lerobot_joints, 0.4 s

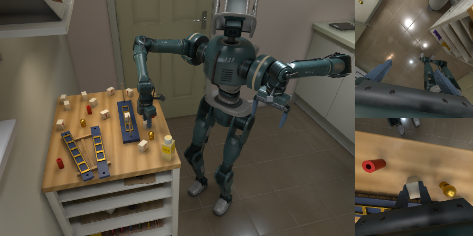R joints 104 26 -115 86 -75 72 -114, 511 -127 1012, 0 0 -100, 19 98 0, 25. L joints 14 116 5 119 122 -94 28, 309 382 1209, 0 0 -100, 0 -100 0, 110. Torso joints 471. Base. Camera 1179 680 1845, -59 -53 -61, -68 73 2
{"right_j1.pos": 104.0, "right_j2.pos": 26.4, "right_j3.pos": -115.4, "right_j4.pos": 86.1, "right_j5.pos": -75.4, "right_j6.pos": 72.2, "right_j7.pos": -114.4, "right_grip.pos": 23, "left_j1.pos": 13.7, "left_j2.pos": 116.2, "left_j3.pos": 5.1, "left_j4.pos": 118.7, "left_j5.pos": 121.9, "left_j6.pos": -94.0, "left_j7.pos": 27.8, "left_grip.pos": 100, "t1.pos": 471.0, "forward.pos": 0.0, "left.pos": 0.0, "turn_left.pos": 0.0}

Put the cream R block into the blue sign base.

{"right_j1.pos": 105.6, "right_j2.pos": 27.1, "right_j3.pos": -114.6, "right_j4.pos": 86.8, "right_j5.pos": -74.4, "right_j6.pos": 74.0, "right_j7.pos": -114.6, "right_grip.pos": 0, "left_j1.pos": 13.8, "left_j2.pos": 116.2, "left_j3.pos": 5.1, "left_j4.pos": 118.7, "left_j5.pos": 122.0, "left_j6.pos": -94.0, "left_j7.pos": 27.8, "left_grip.pos": 100, "t1.pos": 471.0, "forward.pos": 0.0, "left.pos": 0.0, "turn_left.pos": 0.0}
